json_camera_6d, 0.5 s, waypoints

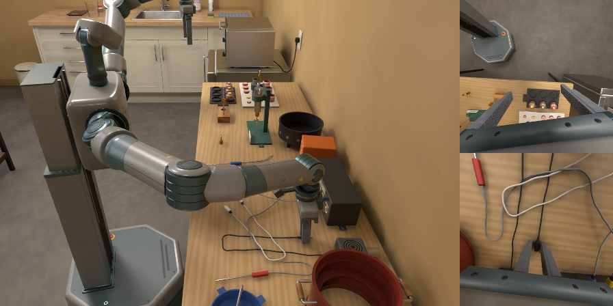R 234 259 1068, 9 83 55, 4 -55 83, 22. L -216 -588 1760, -1 84 55, -23 -53 81, 128. Base. Camera 814, 1 -84 -55
{"right": {"position": [0.234, 0.259, 1.068], "rotation": [-0.995, 0.056, 0.080, 0.036, -0.552, 0.833], "gripper": 0.022}, "left": {"position": [-0.216, -0.588, 1.760], "rotation": [-0.972, 0.118, -0.202, -0.234, -0.533, 0.813], "gripper": 0.128}, "base": [0.000, 0.000, 0.000]}

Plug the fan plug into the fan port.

{"right": {"position": [0.234, 0.238, 1.056], "rotation": [-0.995, 0.056, 0.080, 0.036, -0.553, 0.833], "gripper": 0.000}, "left": {"position": [-0.216, -0.588, 1.760], "rotation": [-0.972, 0.119, -0.202, -0.234, -0.533, 0.813], "gripper": 0.128}, "base": [0.000, 0.000, 0.000]}
